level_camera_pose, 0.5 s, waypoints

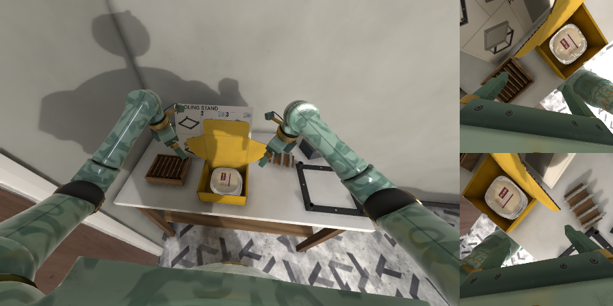R 158 452 388, -17 97 15, 65 0 76, 110. L -204 443 426, 21 97 11, 49 0 -87, 110. Base. Head 6 49. Camera 702, 0 75 66, 100 0 0
R539613347483597515565500576110 L449611357521597511549500413110 B500500500 E500500

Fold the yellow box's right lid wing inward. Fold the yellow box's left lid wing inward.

R537607365483599503514500599035 L454607373517599498493500400035 E499500
